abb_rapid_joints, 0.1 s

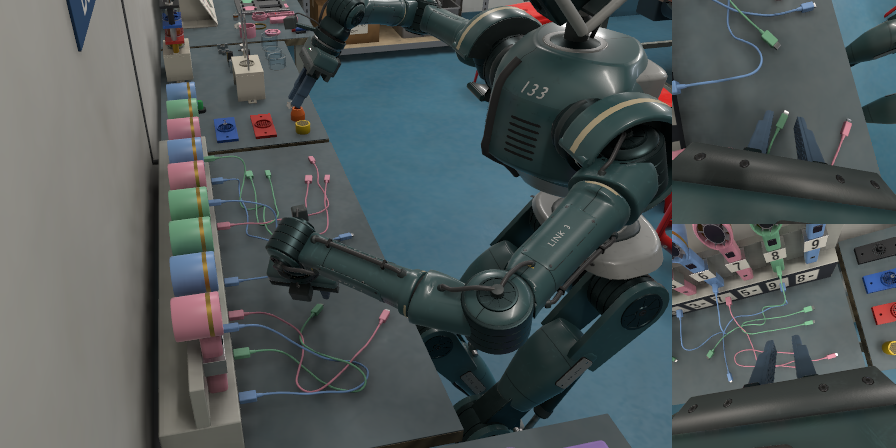R joints 65 83 -49 126 76 -82 42, 436 -349 220, 52 0 -86, 0 -100 0, 23. L joints 68 32 -74 80 101 -81 -71, 484 81 56, -22 -47 -86, -91 42 1, 30. Torso joints 315. Base. Camera 627 926 791, -17 -80 -57, -98 22 -1
T_ROB_R: MoveAbsJ [64.9,82.6,-48.8,126.5,76.2,-81.8,42.3], vmax, fine, tool0;
T_ROB_R: g_MoveTo 23.4;
T_ROB_L: MoveAbsJ [68.3,32.2,-73.6,80.3,100.7,-80.9,-71.4], vmax, fine, tool0;
T_ROB_L: g_MoveTo 30.3;
Set_torso [315.5];
Set_base [0.0,0.0,0.0];

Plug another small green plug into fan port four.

T_ROB_L: MoveAbsJ [66.9,32.3,-73.8,80.1,99.8,-79.4,-71.3], vmax, fine, tool0;
